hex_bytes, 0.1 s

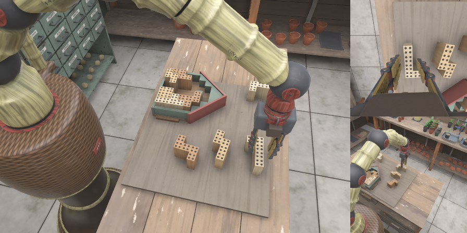R 219 676 402, 0 100 0, -98 0 21, 41. Base. Camera 1646, -5 78 62, 100 6 0

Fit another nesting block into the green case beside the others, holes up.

800800827800800800AF8800800800
